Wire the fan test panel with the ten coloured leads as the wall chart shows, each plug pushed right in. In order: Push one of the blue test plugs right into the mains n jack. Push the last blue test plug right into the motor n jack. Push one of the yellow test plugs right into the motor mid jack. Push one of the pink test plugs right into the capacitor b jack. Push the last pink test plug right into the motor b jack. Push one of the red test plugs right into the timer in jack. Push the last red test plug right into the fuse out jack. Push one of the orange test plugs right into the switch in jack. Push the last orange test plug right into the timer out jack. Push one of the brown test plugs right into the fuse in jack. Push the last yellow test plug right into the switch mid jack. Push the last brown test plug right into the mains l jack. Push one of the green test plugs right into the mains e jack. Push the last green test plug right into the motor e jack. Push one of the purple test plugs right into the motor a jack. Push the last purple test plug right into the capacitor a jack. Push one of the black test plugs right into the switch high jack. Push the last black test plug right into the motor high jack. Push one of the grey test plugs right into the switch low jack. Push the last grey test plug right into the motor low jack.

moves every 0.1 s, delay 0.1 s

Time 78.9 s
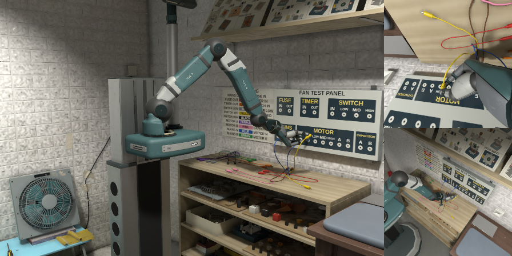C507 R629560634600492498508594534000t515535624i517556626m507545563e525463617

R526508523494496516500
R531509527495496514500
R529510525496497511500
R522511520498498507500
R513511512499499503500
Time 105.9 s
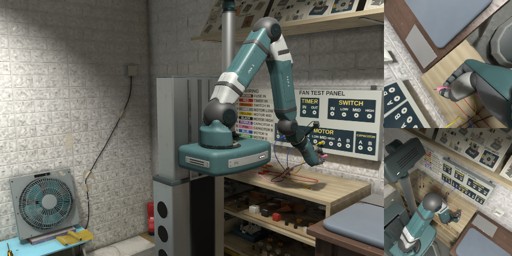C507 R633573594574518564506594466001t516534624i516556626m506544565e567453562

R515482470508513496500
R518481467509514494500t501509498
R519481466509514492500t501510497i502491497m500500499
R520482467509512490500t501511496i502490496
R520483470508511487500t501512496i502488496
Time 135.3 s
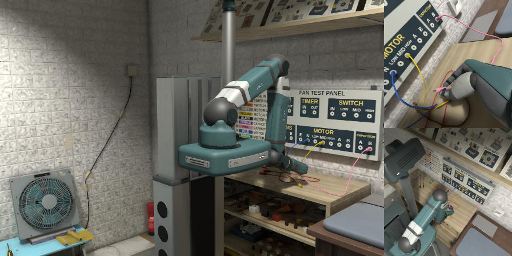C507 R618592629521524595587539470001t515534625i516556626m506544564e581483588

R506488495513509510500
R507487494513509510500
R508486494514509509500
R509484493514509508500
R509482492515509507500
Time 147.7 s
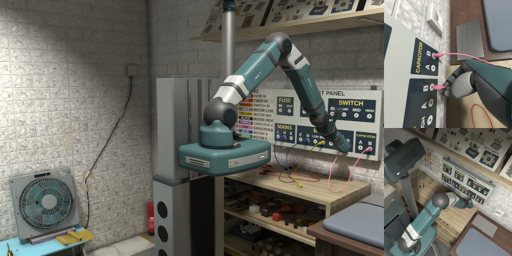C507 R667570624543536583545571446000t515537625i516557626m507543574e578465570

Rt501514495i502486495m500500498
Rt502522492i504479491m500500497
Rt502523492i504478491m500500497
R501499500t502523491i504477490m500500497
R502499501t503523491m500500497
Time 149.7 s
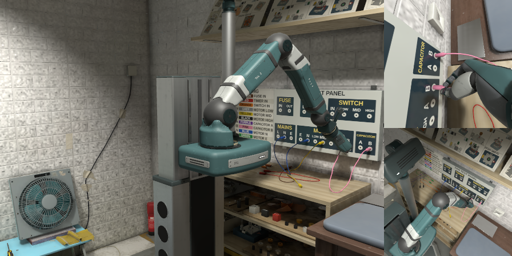C507 R668570625543536583545571446000t514537624i516556625m507543568e579466570

R486490475498501499500t501490500i499510500m500501503
R477491471496498498500t500497500i500502500
R472496475492494496500t500501500
R473503482489490495500
R478506489488487495500
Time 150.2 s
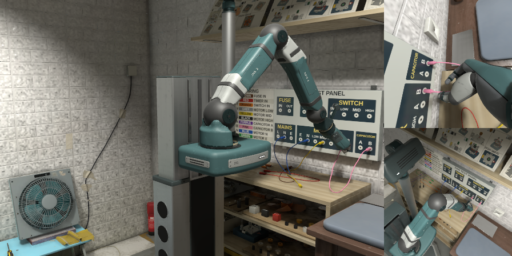C507 R659566613542540581549565443014t515526624i515567625m507543574e572458564

R482505495488487495500
R486504498488487495500
R489504500488487495500
R491503502489487495500
R492503503489486495500
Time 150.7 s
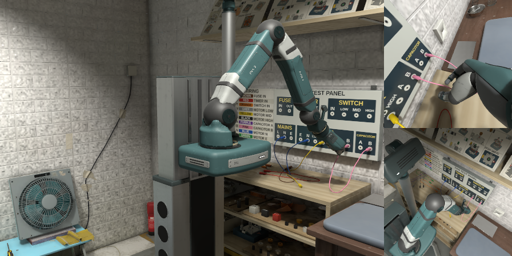C507 R650569609527555579569547444013t515527624i515567625m507543574e570456562

R493503503488486495500
R493503503489486495500
R493503504489487495500
R494502504489487495500
R495502505489486495500
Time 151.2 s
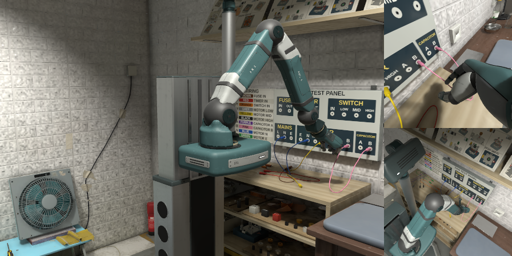C507 R645571610513569571585529456013t515527624i515567625m507543574e569455562

R495503505489486495500
R494503505490486495500
R494502505490486495500
R494502505490486495500
R495503506490486495500
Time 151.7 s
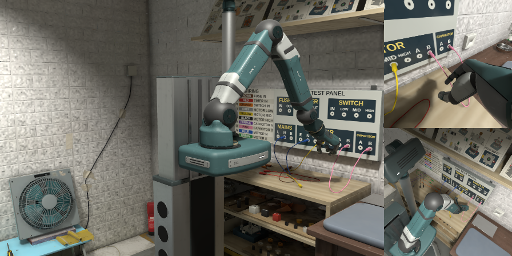C507 R642573612504581558596513476013t515527624i515567625m507543574e568455563

R495503506490486495500
R495502506490486495500
R495502506490486495500
R495503506489485495500
R495503506490485495500
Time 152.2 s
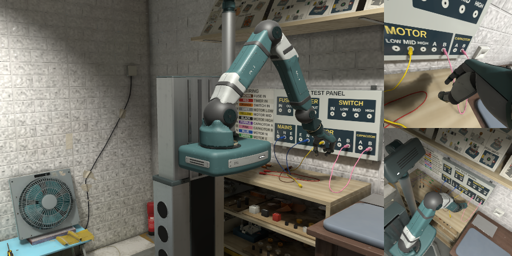C507 R639575615499591541600501501013t515527624i515567625m507543574e568455565

R495502506490486495500
R494502506490486494500
R494503506490485494500
R494503506490485494500
R495503506490486494500
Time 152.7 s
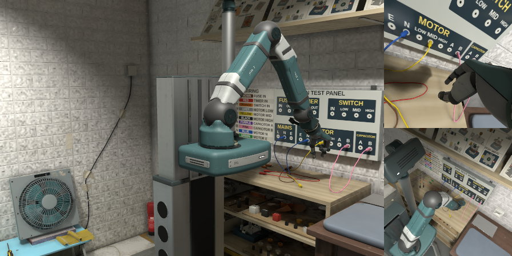C507 R637577617500598522595493529013t515527624i515567625m507543574e567456567

R494503506491486495500
R494503507491485495500
R494503507490485494500
R494503506491485494500
R494503505491485494500
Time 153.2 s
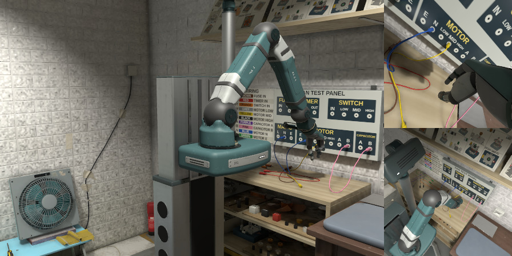C507 R634579619507600505583492556013t515527624i515567625m507543574e567457569

R494504505491485494500
R494504506491485494500
R493503506491485494500
R493503505491485494500
R494503504492486494500
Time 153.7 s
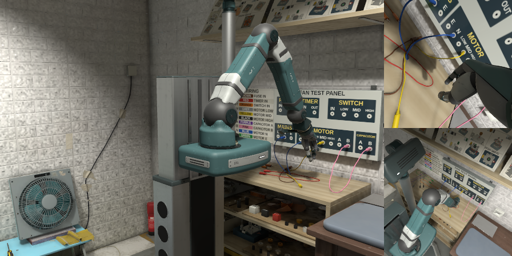C507 R632581622519598491563495578013t515527624i515567625m507543574e566457572

R495503504493489495500
R496502504495491496500
R497501502497495498500
hold
R500500500
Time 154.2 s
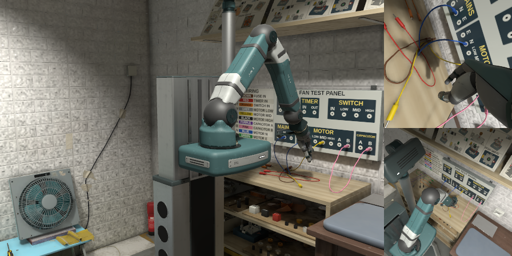C507 R630582623530594484546500589013t515527624i515567625m507543574e566458574

hold
B499500500
B493500499
B481500499
B468500498
B456500497
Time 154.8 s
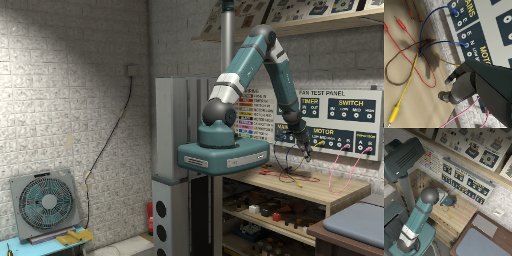C507 R628582625529594485547500588013t515527624i515567625m507543574e563458576

B447500495
B440500495
B438500495
B438500495
B442500495
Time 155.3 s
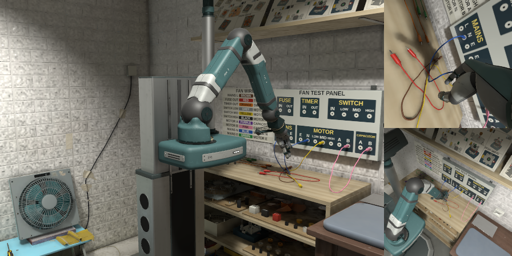C507 R609582646529594484548500588013t515527624i515567625m507543574e545458597

B449500495
B458500496
B470500497
B483500498
hold
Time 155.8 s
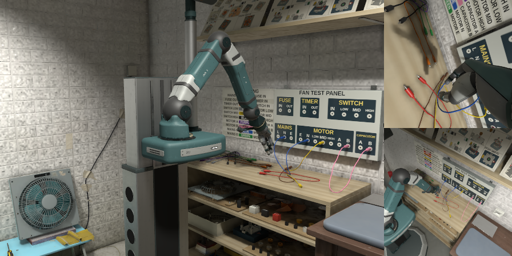C507 R594582664529594483549500587013t515527624i515567625m507543574e528458616

hold
hold
hold
hold
hold
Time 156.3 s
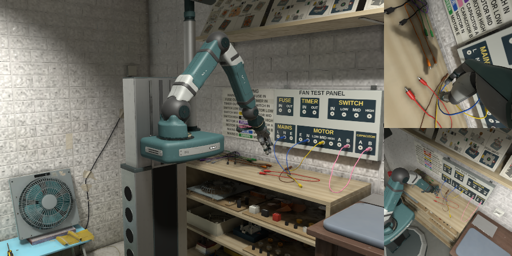C507 R593582664529594483549500587013t515527624i515567625m507543574e528458617

hold
R502510503
R505521506
R507530506
R506534506
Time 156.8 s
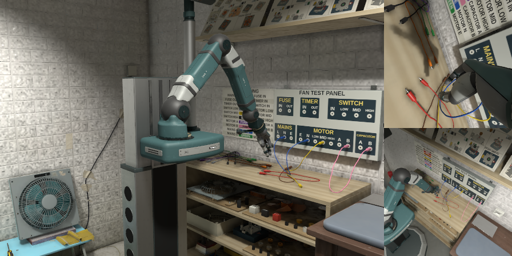C507 R594586665529594484549500587013t515527624i515567625m507543574e530461619

R503530503501501500500
R501522501
R499511500500500500500
R499503500
hold
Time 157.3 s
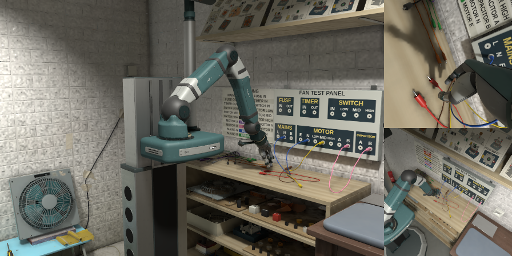C507 R596600667528595484550500587013t515527624i515567625m507543574e538470624

hold
R494506506499497499500
R490512510499494497500
R491516509499494497500
R495516505
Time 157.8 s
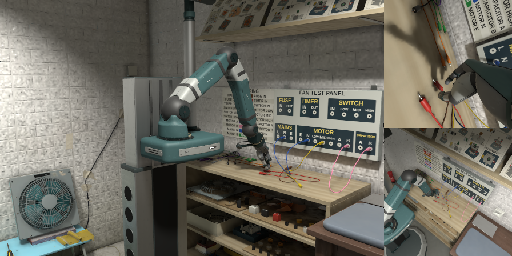C507 R593603670532594484545500589013t515527624i515567625m507543574e538472627

R498510502
hold
hold
Rt501504500i500495500
hold
Rt501505500
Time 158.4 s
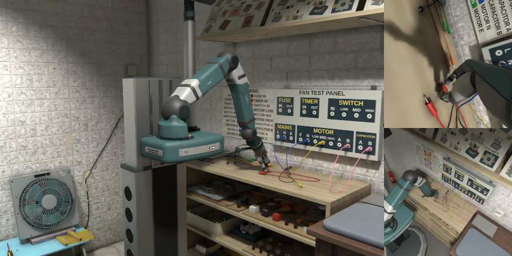C507 R593606671532593485543500590011t514528624i515566626m507543574e539475629

Rt501504500i501493500
Rt500504500
Rt500504500i501492499
Rt500504500i501491499
Rt500504500i501491499
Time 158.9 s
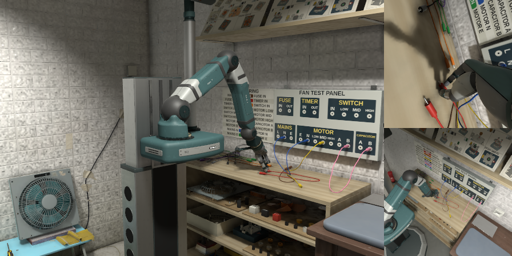C507 R593606671533593485543499590003t515534624i515561626m507543574e539475629

Rt500504500i501492499
Rt500502499i501493498
Rt501506498i502490497m500500498
Rt501509496i502488495m500500497
R498503498t501509497m500500497
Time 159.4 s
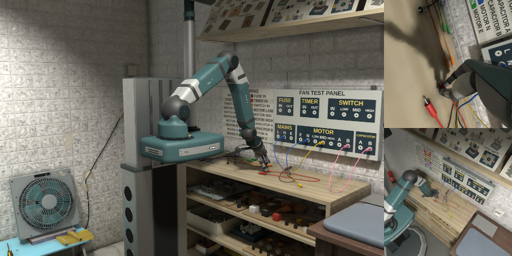C507 R593606671533593485543499590000t515536624i516558627m507543573e539475629

R491502502499498501500t501510497i502488496m500500497
R483501507499496501500m500500497
R480501510499495500500m500500497
R480502510500495500500m500500497
R479502510500496501500
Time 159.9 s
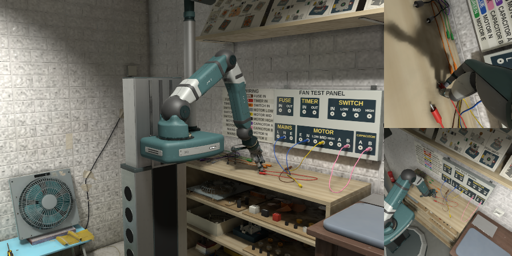C507 R587606674534593486538500592000t515535624i516556626m507544568e537474630

R478501511500496501500m500500497
R478501512500495501500
R479502511500495500500m500500497
R479502511500495500500
R478501511499495501500
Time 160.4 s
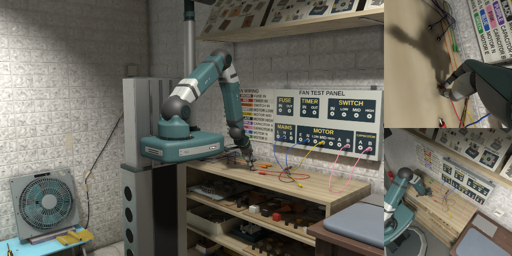C507 R576606680535593489530499595000t515535624i516556626m507544564e532473634

R478501511499495501500i502490497m500501499
R480502510500497501500
R489502508502503505500
R498502506503510510500
R502502506504514512500
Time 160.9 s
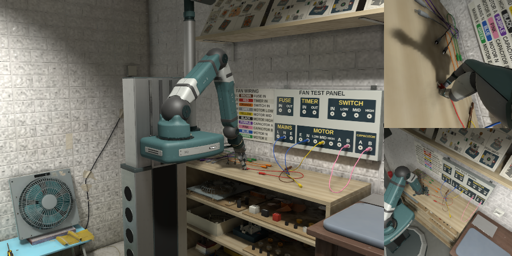C507 R568606684530595491529499596001t515534624i516555626m507545563e528472637

R503502505504515512500
R503502504505516511500
R504502504506516511500
R504502504506516510500t503512497i501492497
R504503503506516509500
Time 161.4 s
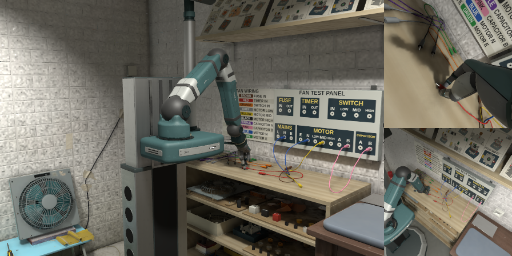C507 R569606687508600495555500583001t514534625i517555626m507545563e529473636

R504502502507516509500
R504502503508516508500
R503502503508516508500
R503502502509516508500
R503502501509516507500
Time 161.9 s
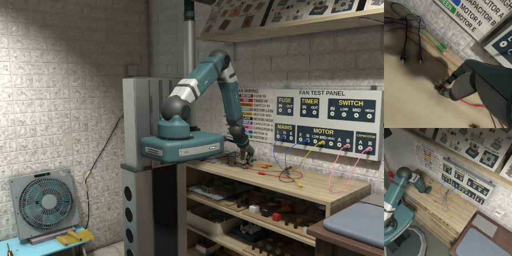C507 R570606689493599509577500564000t516535625i516556626m507545563e530474636

R502502501510515507500
R502502501510515506500
R502502500511515506500
R502502500512514505500
R502502501512514505500
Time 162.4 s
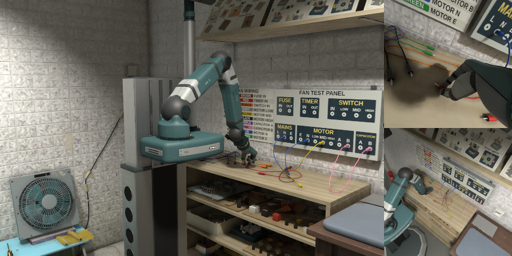C507 R571606690487594531592500540000t516535625i516556626m507545563e532475636

R502503501513513505500
R502503501514513504500
R501503500514512504500
R501503501515511503500
R501503501515510502500
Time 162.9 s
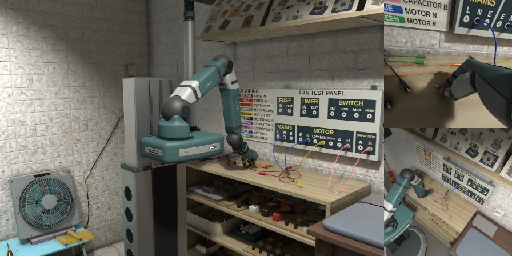C507 R572606692490583555598500518000t517536625i516556626m507545563e534479638

R501504501516510502500
R501504501517509502500
R501504501517508501500
R501505502517507501500
R501505502516506501500t500508498i501493498
